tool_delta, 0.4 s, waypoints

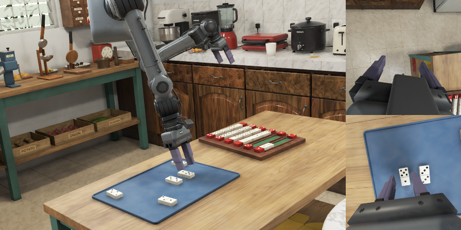R -5 565 1416, 23 95 -19, -65 0 -76, 44. L 248 377 2356, 39 91 14, 49 -7 -87, 94. Base. Camera 1434, -2 27 96, 100 8 0

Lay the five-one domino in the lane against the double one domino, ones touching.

R492503518500500500500 B500500500
